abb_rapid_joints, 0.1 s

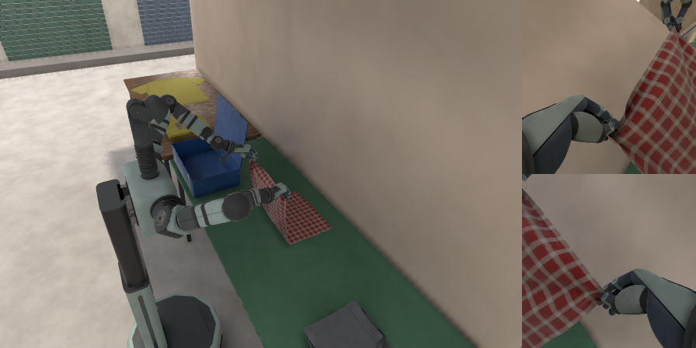R joints 138 41 33 124 11 41 -45, 570 -153 365, 53 13 -84, 81 20 55, 0, tips 18 46 101, 21 51 107, 4 40 103, -10 39 102. L joints 142 41 19 120 -10 25 -58, 569 156 363, 49 -24 -84, -76 36 -54, 0, tips 10 -45 101, 17 -45 105, 2 -48 106, -11 -41 102. Torso joints 838. Base. Camera -47 -1124 1330, 37 71 -59, 89 -45 2
T_ROB_R: MoveAbsJ [137.8,41.5,32.7,123.9,10.7,40.8,-44.7], vmax, fine, tool0;
T_ROB_R: g_MoveTo 0.0;
T_ROB_R: Set_thumb [17.6,45.9,101.0];
T_ROB_R: Set_index [20.5,50.7,106.9];
T_ROB_R: Set_middle [4.4,40.1,102.9];
T_ROB_R: Set_ring [-10.3,39.4,102.3];
T_ROB_L: MoveAbsJ [141.9,41.3,19.4,120.2,-9.9,25.1,-57.7], vmax, fine, tool0;
T_ROB_L: g_MoveTo 0.0;
T_ROB_L: Set_thumb [10.3,-44.5,100.6];
T_ROB_L: Set_index [17.0,-45.0,104.9];
T_ROB_L: Set_middle [2.3,-48.1,105.6];
T_ROB_L: Set_ring [-10.6,-40.9,102.5];
Set_torso [838.3];
Set_base [0.0,0.0,0.0];

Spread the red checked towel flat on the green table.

T_ROB_R: MoveAbsJ [135.3,41.8,31.3,125.2,7.5,42.8,-47.8], vmax, fine, tool0;
T_ROB_R: Set_thumb [16.3,62.4,90.3];
T_ROB_R: Set_index [15.8,27.8,96.8];
T_ROB_R: Set_middle [4.4,36.9,100.8];
T_ROB_L: MoveAbsJ [139.2,41.9,18.3,121.9,-12.6,27.7,-61.1], vmax, fine, tool0;
T_ROB_L: Set_thumb [15.9,-61.9,90.7];
T_ROB_L: Set_index [16.5,-29.4,97.1];
T_ROB_L: Set_middle [4.2,-39.6,100.9];
T_ROB_L: Set_ring [-10.6,-40.8,102.5];
